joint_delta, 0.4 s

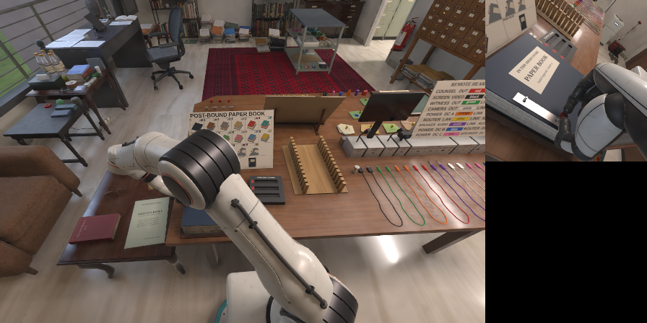R joints -50 41 84 -54 104 116, 479 343 105, 0 0 -100, -3 -100 0, 0, tips 24 50 155, 26 81 156, 10 62 95, -14 59 85, -31 57 77. Torso joints 504. Base. Camera 21 153 802, 68 -5 -73, -8 -100 0

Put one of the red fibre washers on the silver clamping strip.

R500502502502495504499t500503499i501496499m499500501r500500501l501500500
